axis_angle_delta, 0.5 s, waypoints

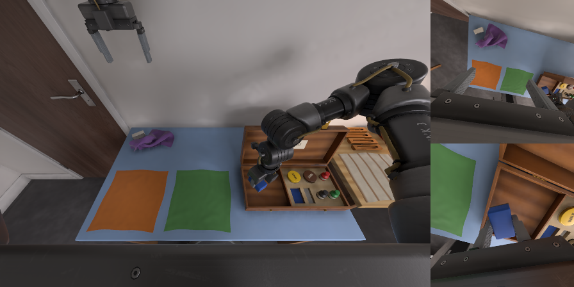R 367 -172 102, 0 1 -100, 54 -84 0, 41. L 603 263 468, 0 0 -100, 0 -100 0, 110. Base. Head 0 52. Camera 126 -1 649, 62 0 -78, 0 -100 0

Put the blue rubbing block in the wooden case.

right position: 0.0 0.0 0.0; gripper: 3.7
left position: -0.1 0.0 0.1; rotation: -0.08 -1.00 -0.03 0.1
base: 0.0 0.0 -14.7
head: 0.1 0.0
